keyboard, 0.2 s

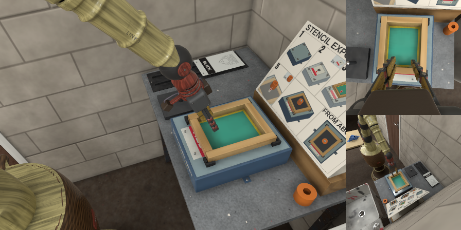R 64 611 536, 32 94 14, 38 1 -92, 48. Base. Camera 800, -6 73 68, 100 9 0

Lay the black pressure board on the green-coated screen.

> a24 f1 w40 q3
